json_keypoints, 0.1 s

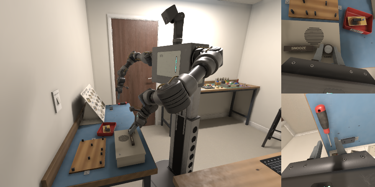R 238 -649 90, 19 -6 -98, 32 95 0, 40. L 437 17 83, 49 -31 -81, -53 -85 0, 31. Base. Camera 762 637 518, -52 -81 -27, -84 54 0
{"right": {"points": [215.0, -641.7, 207.8, 227.9, -677.9, 90.2, 247.3, -620.9, 90.2]}, "left": {"points": [378.2, 54.3, 181.0, 423.8, -4.0, 83.2, 450.5, 39.0, 83.1]}, "base": [0.0, 0.0, 0.000]}

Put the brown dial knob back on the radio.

{"right": {"points": [215.5, -641.6, 207.6, 228.3, -677.8, 90.0, 247.8, -620.8, 90.0]}, "left": {"points": [378.2, 55.0, 169.8, 431.6, 10.0, 71.6, 442.2, 27.2, 71.6]}}
